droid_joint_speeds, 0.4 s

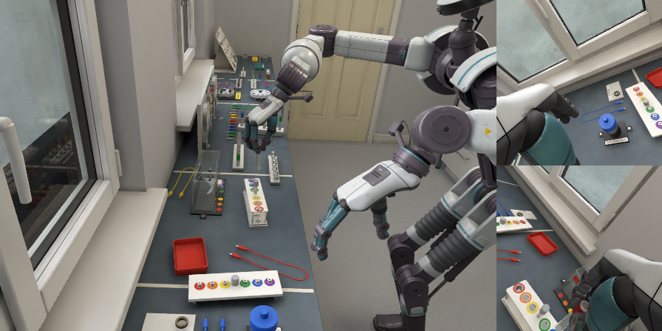R joints 115 27 -96 107 58 -59 55, 709 112 217, 3 1 -100, 82 57 3, 4, tips 22 45 152, 34 70 154, 9 69 154. L joints 86 113 -64 118 75 -56 42, 489 674 308, 0 0 -100, -90 -44 0, 119, tips 22 14 152, 30 -130 154, 6 -130 154. Torso joints 472. Base. Camera 643 1279 777, 8 -88 -48, -99 -11 4

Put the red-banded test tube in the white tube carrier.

[-0.02, -0.50, 0.02, -0.26, -0.14, -0.27, 0.43, 1.00, 0.000, 0.000, 0.000, 0.000, 0.000, 0.000, 0.000, 0.000, 0.000, 0.00, 0.00, 0.00, 0.00, -0.01, 0.00, 0.01, 0.00, 0.000, 0.000, 0.000, 0.000, 0.000, 0.000, 0.000, 0.000, 0.000, 0.002, 0.000, 0.000, 0.000]
